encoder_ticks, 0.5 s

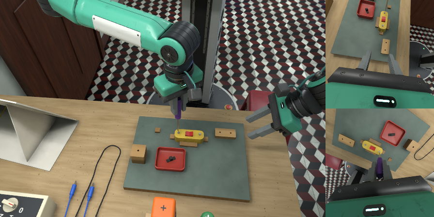R joints 81 6 -91 84 -99 87 29, 562 90 163, 0 0 -100, 76 -65 0, 16. L joints 37 68 -56 107 -77 51 -58, 517 291 101, 15 -65 -75, -98 -22 0, 46. Torso joints 702. Camera 993 222 700, -59 -24 -77, -33 94 -4
2964,2111,1012,3000,918,3040,2380,16,2465,2827,1405,3265,1169,2628,1387,46,702

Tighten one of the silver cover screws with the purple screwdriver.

2987,2111,981,3002,945,3013,1611,0,2465,2827,1405,3264,1169,2628,1387,46,702
